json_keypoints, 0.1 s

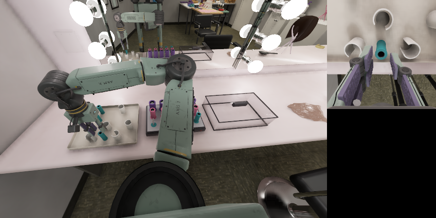R 520 267 96, 0 0 -100, 0 -100 0, 30. Base. Head -6 49. Camera 234 -8 534, 66 -7 -75, -10 -100 0
{"arm": {"points": [520.0, 267.4, 215.8, 519.9, 292.2, 95.8, 519.9, 242.2, 95.9]}, "base": [0.0, 0.0, 0.000], "head": [-0.099, 0.851]}

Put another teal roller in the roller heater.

{"arm": {"points": [520.1, 267.4, 198.8, 519.9, 292.2, 78.8, 519.9, 242.2, 78.9]}, "base": [-0.2, 0.0, 0.000]}
